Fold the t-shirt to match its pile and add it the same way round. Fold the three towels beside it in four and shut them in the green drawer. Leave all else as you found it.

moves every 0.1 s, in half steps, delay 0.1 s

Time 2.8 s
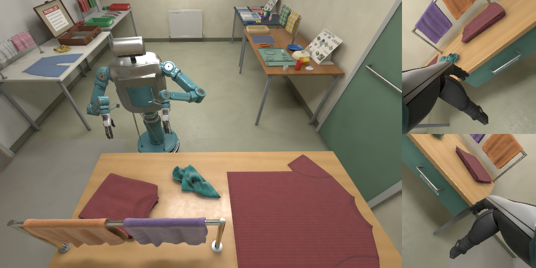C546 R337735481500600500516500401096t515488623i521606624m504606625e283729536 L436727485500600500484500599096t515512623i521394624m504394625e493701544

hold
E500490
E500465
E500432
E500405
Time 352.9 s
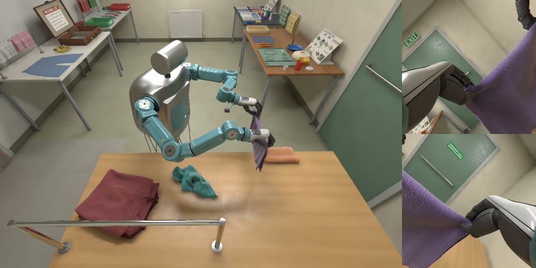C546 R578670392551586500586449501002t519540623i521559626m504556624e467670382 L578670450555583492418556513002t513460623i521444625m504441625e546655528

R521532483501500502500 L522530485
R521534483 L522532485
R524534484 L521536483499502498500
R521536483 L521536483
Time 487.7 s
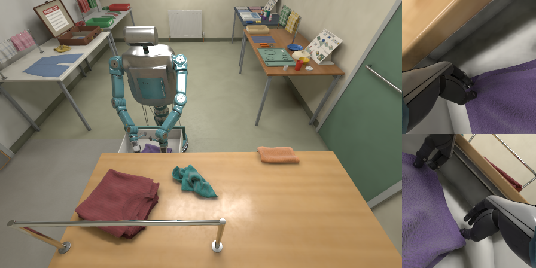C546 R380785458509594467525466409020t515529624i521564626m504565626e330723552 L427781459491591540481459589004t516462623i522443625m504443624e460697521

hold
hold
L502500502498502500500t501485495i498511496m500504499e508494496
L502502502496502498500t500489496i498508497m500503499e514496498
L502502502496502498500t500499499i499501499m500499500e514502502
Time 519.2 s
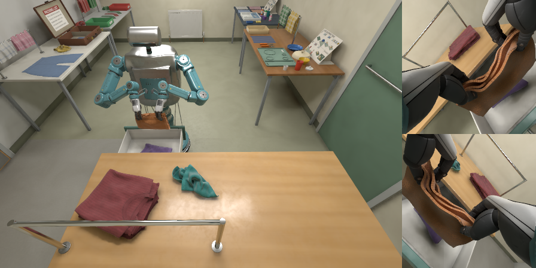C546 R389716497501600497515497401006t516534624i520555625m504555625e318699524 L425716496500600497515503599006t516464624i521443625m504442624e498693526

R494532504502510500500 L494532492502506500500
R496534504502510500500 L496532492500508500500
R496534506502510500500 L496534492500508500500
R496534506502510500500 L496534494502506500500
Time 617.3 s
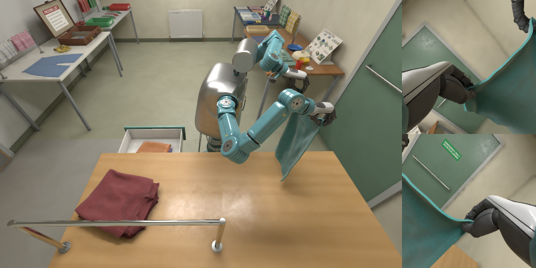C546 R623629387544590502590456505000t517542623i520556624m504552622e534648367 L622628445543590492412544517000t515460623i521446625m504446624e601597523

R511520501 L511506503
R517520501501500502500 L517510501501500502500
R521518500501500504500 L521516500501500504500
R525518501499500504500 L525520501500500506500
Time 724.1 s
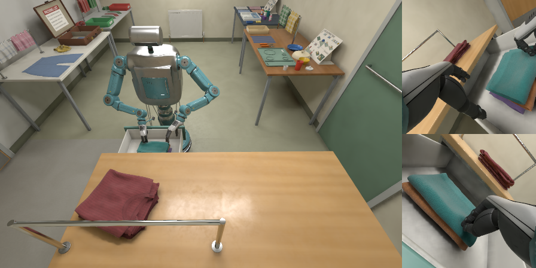C546 R388772490501599486508486401000t513543623i521546624m503547625e319715549 L445745474485597479555526579088t515505624i521401626m504402626e519701552

R500502494
R500502492
R500500490
R500500490
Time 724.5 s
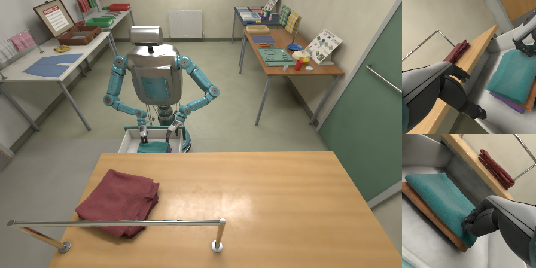C546 R388772488501599486508486401000t513543623i521546624m503547625e319715549 L445745474485597479555526579088t515505624i521401626m504402626e519701552

R500500490
R500500490
R500500490
R500500492
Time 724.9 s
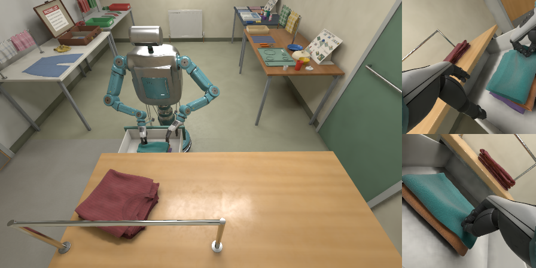C546 R388772486501599486508486401000t513543623i521546624m503547625e320715548 L445745474485597479555526579088t515505624i521401626m504402626e519701552

R500500494
hold
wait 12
R500502498
R500502496m501495497
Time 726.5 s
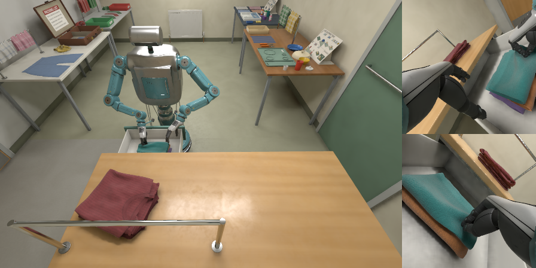C546 R388772485501599486508486401000t513543623i521546624m503547625e320715547 L445745474485597479555526579088t515505624i521401626m504402626e519701552

R500500496t504513495i499493497m501498498
R498500494t503505499i500500499m501502500e500494490
R498500494502502500500t502493501i500511501m500511501
R500500494t502497501i499506501m500506501
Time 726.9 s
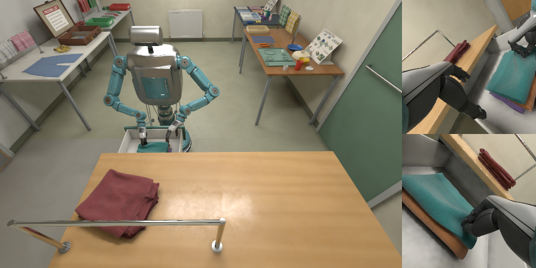C546 R388772484501599486508486401000t513542623i522547625m504548625e320714547 L445745474485597479555526579088t515505624i521401626m504402626e519701552

R500500494t502493501i500512501m500510501
R500500494502502502500t501497501i500508500m501505501
R500502494t501491501i500513499m501511500
R500502492t501495500i499507499m501506500
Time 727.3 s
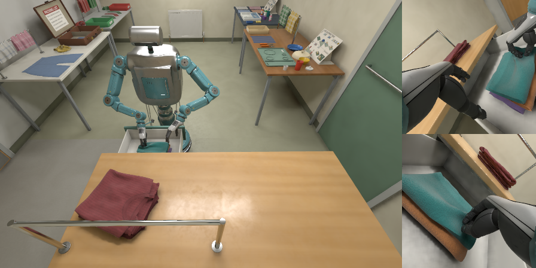C546 R388772483501599488506488401005t515538624i521557626m504558625e321714545 L445745474485597479555526579088t515505624i521401626m504402626e519701552

R500500492502500500500t501489500i499511499m500510500
R500500494504502500500i499507500
R500502494t500487499i500510499m500510499
R502502494502502500500t500489499i500504500m500508499
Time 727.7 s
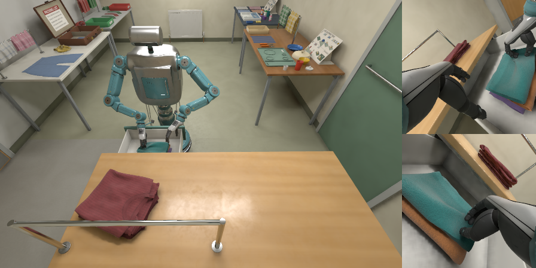C546 R388773482500599490505490401025t516529624i520569624m505567625e322713544 L445745474485597479555526579088t515505624i521401626m504402626e519701552

R502502494t499489499i501502501m500509500
R500502494504500500500t499490500i501502502m499509501
R498502492t500502501i501503501m499503501
R500500492502502500500t500507500i500501500m500499500
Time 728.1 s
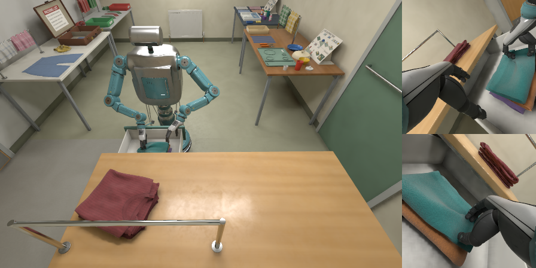C546 R388773480500600492505492400043t515517623i521573625m504576624e323713543 L445745474485597479555526579088t515505624i521401626m504402626e519701552

R500500494502502500500t500503501i500499500m500500501
R500502494502502500500t500503500i500497500m500500501
R500502494502502500500t500499500i500498500
R500502494t500497500i500503500m500502500
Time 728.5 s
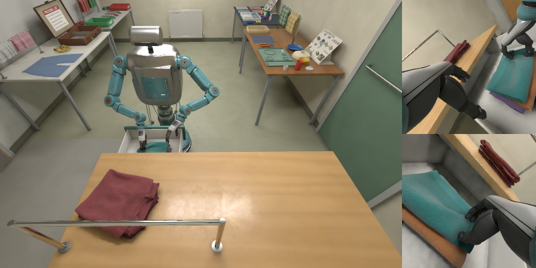C546 R388773479500600493503493400037t515521624i521572625m504575625e324713542 L445745474485597479555526579088t515505624i521401626m504402626e519701552

R500502494502500500500t500495500i500506500
Rt500495500m500503500
R500500498502500500500i500504501m500503501
Rt500497500i500502500m500503501
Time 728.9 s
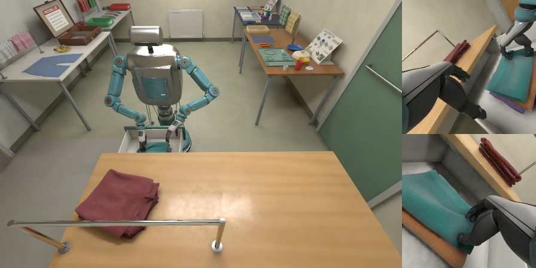C546 R388773478500600494503494400043t515518624i521576625m504575624e324713542 L445745474485597479555526579088t515505624i521401626m504402626e519701552

Rt500498501m500504501
hold
hold
R498500500496500500500m499504501
R498500500494500500500t501499500
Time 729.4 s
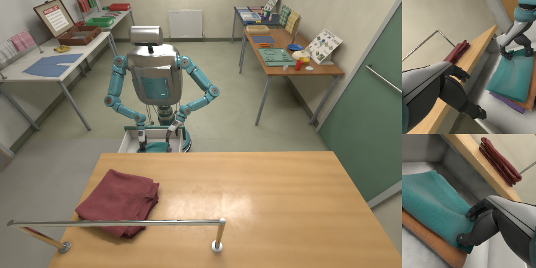C546 R388773478500600495503495400046t515516625i521578625m504576625e324713542 L445745474485597479555526579088t515505624i521401626m504402626e519701552

R500500502492500500500i500499500
R500498502490500500500i500500501m500503501
R500498504488500498500m500503501
R500498502486500498500
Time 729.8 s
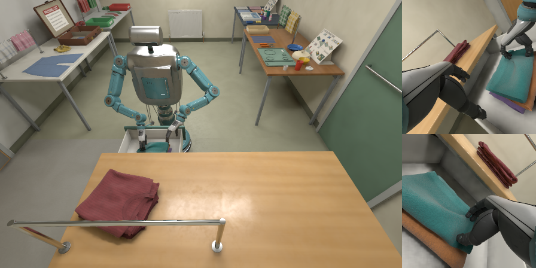C546 R388772478500599489503489401047t515515625i521578625m504578625e324713543 L445745474485597479555526579088t515505624i521401626m504402626e519701552

R500498502486500500500
R500498504486500500500i500500499
R500498502486502500500
R498498502486502500500t500499499i500501499m500500499
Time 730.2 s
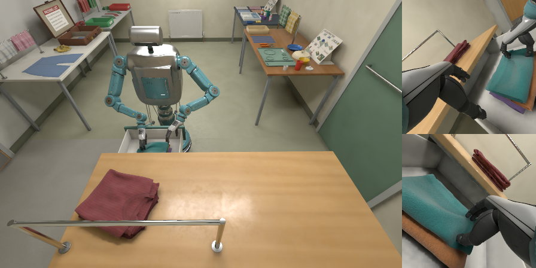C546 R388772478501597477503477403049t516515625i521578626m504580626e323716547 L445745474485597479555526579088t515505624i521401626m504402626e519701552

R500498502484500500500i500501500m500499499
R500498502484500500500t499499499i500502500
R500498504486500500500t499499500e496502508
R500498502486500498500t499499500m500501500
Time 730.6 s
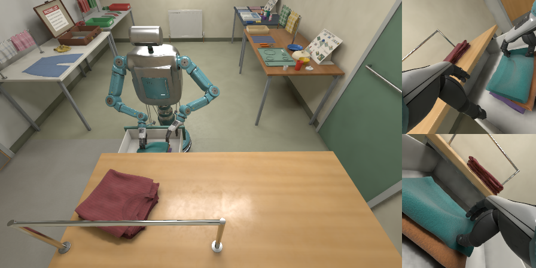C546 R388771479500594467502467406050t515514624i521579625m504580625e322717549 L445745474485597479555526579088t515505624i521401626m504402626e519701552

R500496502486500498500
R500498502488500500500t500499500
R500498502490500500500
Rt500499501
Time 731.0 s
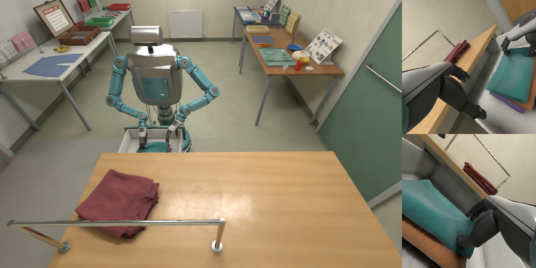C546 R388770479501591458502458409052t515513624i521580625m504580625e322718551 L445745474485597479555526579088t515505624i521401626m504402626e519701552

R500500500496500500500t500500501
hold
hold
hold
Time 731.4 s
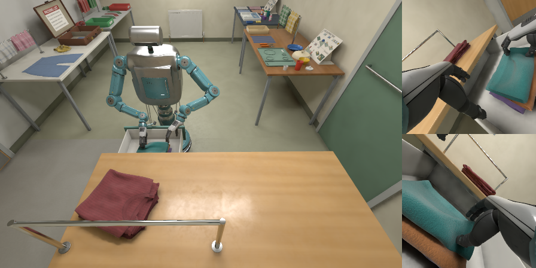C546 R388770479501590456502456410053t515512625i521580625m504580625e322718552 L445745474485597479555526579088t515505624i521401626m504402626e519701552

Rt501501500
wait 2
R500496500502500500500
R500492500506498500500t500501499
R500488498508498500500
R500486498508500500500
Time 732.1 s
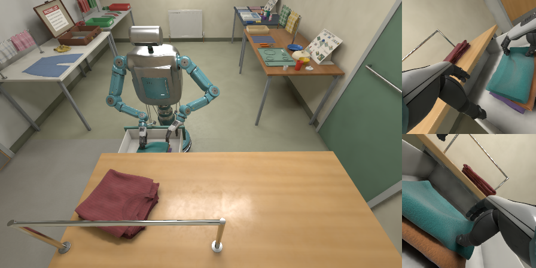C546 R388769479501591458503458409052t515513624i521580625m504580625e321717551 L445745474485597479555526579088t515505624i521401626m504402626e519701552

R500484500510500500500
R500482502510500500500
R498482502510500500500
R500482502510498500500
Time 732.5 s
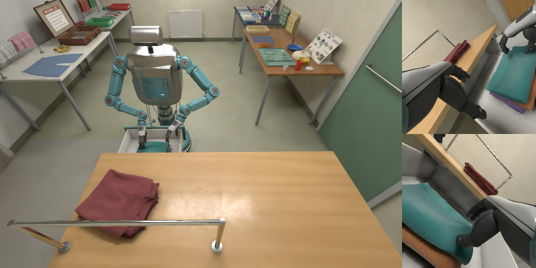C546 R388766479501593464503464407051t515514624i521580625m504580625e321716550 L445745474485597479555526579088t515505624i521401626m504402626e519701552

R500482502510498502500
R500482504510498502500
R498484504510498500500
R498486502508500500500
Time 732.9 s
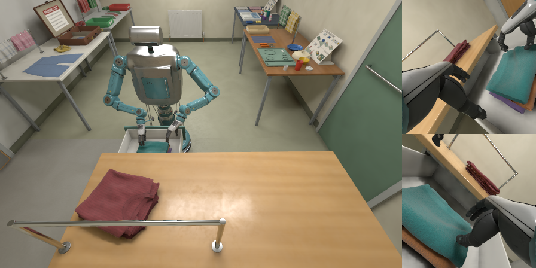C546 R388762480501596472504472404051t515514624i521580625m504580625e319714547 L445745474485597479555526579088t515505624i521401626m504402626e519701552

R500488502506500500500
R500490502504500500500
hold
R500498500502500500500
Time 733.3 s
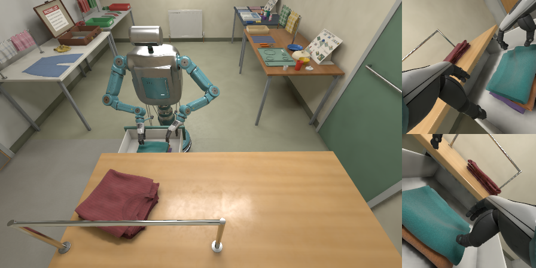C546 R388759481501597476504476403051t515514624i521580625m504580625e318713546 L445745474485597479555526579088t515505624i521401626m504402626e519701552

R500500500
hold
hold
R500500494m500499500e498494492
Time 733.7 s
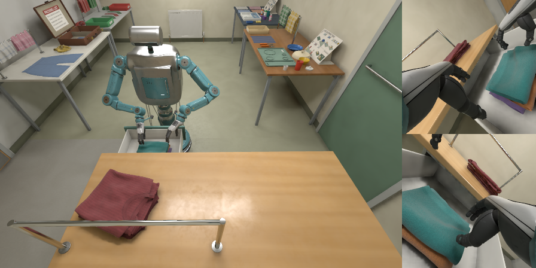C546 R388759481501597476504476403051t515514624i521580625m504580625e318713546 L445745474485597479555526579088t515505624i521401626m504402626e519701552

R498500488502500500500m501500500
R496502480t500504500i500497500m500499500
R494502476504500500500t500502500i500498500m500498500
R496500474506502500500t500503500i500498500
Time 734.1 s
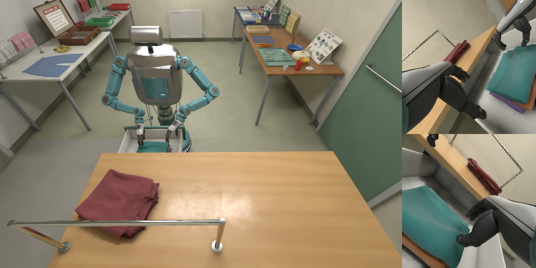C546 R387759477501598478504478402048t515516624i521578625m504579625e319711544 L445745474485597479555526579088t515505624i521401626m504402626e519701552

R496502474t500508500i500495500m500496500
R496504474504500500500t500501500i500499500m500499500
R494504474506500500500t500505500i500496500m500498500
R494504476506502502500t500498500i500500501
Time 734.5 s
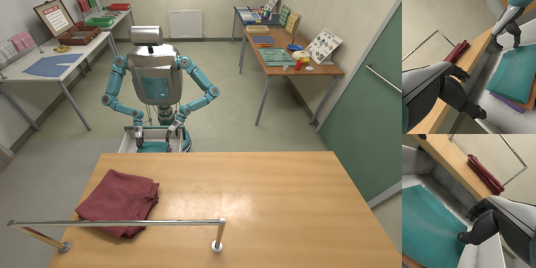C546 R386760472501598481504481402042t515520624i521575625m504577625e320710542 L445745474485597479555526579088t515505624i521401626m504402626e519701552

R496508480504502502500t500502500i500498500
R498510480504502500500t500499500i499500500m500498500
R496514480i500499499
R496520480502500500500t500502500i500497500m500499500
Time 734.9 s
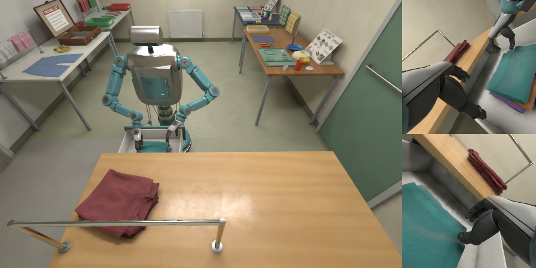C546 R385762467500599485502485401040t515520624i521574625m504575625e322709539 L445745474485597479555526579088t515505624i521401626m504402626e519701552

R496524482504502500500t500501500i500499500m500499500
R498524486t500503500i500498500
R498524492502500500500t499500500i500501500m500499500
R498524496502500500500e508498496
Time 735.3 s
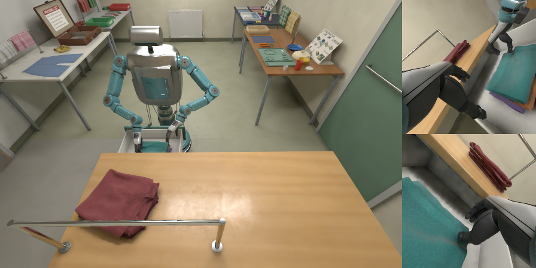C546 R384767464500599487501487401037t516521624i521572625m504574625e325710538 L445745474485597479555526579088t515505624i521401626m504402626e519701552

R500522498502500500500e508498494
R502516498502500500500
R500512500
R500506500
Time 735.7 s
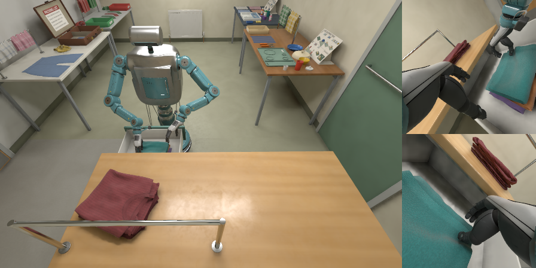C546 R384771464500599489501489401037t515521624i521573625m504574625e326710537 L445745474485597479555526579088t515505624i521401626m504402626e519701552

hold
hold
R500502498
R500504498
R500506498502500500500
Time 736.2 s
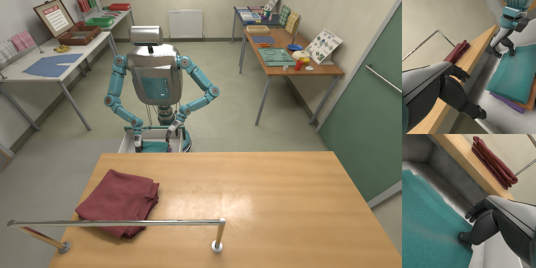C546 R384772464500599489501489401037t515521624i521573625m504574625e327710537 L445745474485597479555526579088t515505624i521401626m504402626e519701552

R500506498
R500506498
R498506498500502500500t501499500
R498504496t501499501
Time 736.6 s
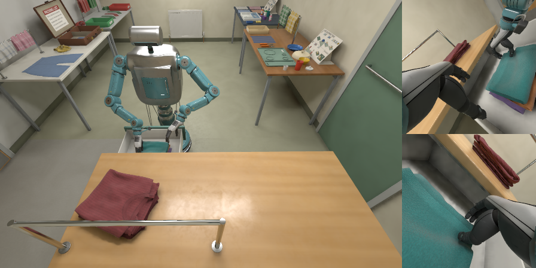C546 R384773464500599490501490401038t515521624i521573625m504574625e327710537 L445745474485597479555526579088t515505624i521401626m504402626e519701552

R500502494
R500502494
R500502494t500501500
R500502492t500502500
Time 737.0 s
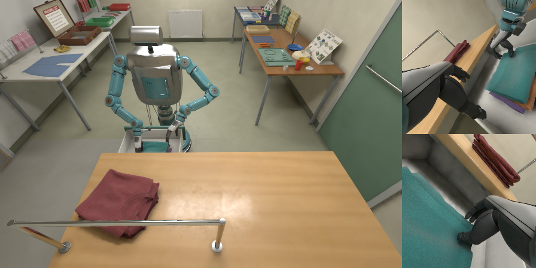C546 R384774463500600490500490400040t515519625i521573625m504574625e328710537 L445745474485597479555526579088t515505624i521401626m504402626e519701552

R500502492
R500502492
R498502490t500503499
R498502490
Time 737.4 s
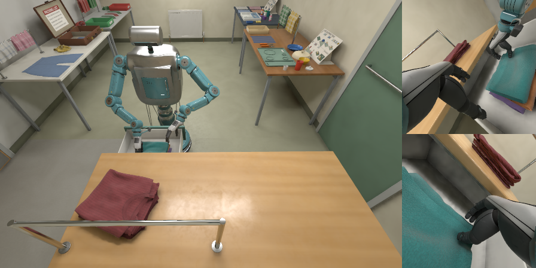C546 R384774461500600490500490400039t515519625i521573625m504574625e329710536 L445745474485597479555526579088t515505624i521401626m504402626e519701552

R500502490
R500500492
R500500494
hold
